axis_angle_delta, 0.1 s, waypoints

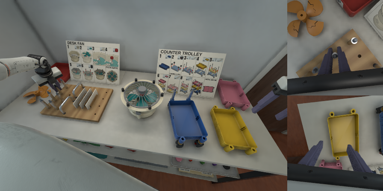R 588 -356 199, 0 0 -100, 0 100 0, 75. L 408 786 67, 9 33 -94, 97 -26 0, 15. Base. Head 23 48. Camera 143 31 598, 62 26 -74, 39 -92 0

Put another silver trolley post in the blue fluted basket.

right position: -0.1 0.1 0.0
left position: 0.0 0.0 1.3; rotation: 0.92 -0.05 -0.39 0.5; gripper: 0.0
base: 0.0 0.0 0.1
head: -0.2 0.0
